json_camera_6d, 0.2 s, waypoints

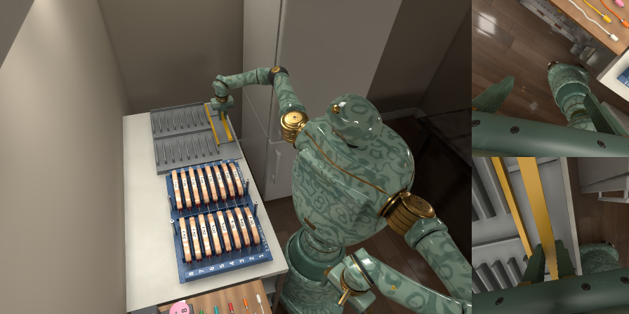R -70 -212 1638, 0 68 73, 96 -19 18, 17. L 290 398 843, 0 69 72, -58 -59 56, 110. Base. Camera 1131, 0 -69 -72
{"right": {"position": [-0.070, -0.212, 1.638], "rotation": [-0.265, -0.704, 0.658, 0.964, -0.191, 0.184], "gripper": 0.017}, "left": {"position": [0.290, 0.398, 0.843], "rotation": [-0.814, 0.423, -0.398, -0.581, -0.589, 0.563], "gripper": 0.110}, "base": [0.000, 0.000, 0.000]}

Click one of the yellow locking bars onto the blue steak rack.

{"right": {"position": [-0.071, -0.204, 1.587], "rotation": [-0.258, -0.698, 0.668, 0.966, -0.190, 0.175], "gripper": 0.000}, "left": {"position": [0.290, 0.399, 0.843], "rotation": [-0.814, 0.423, -0.398, -0.581, -0.589, 0.562], "gripper": 0.110}, "base": [0.001, 0.001, 0.000]}
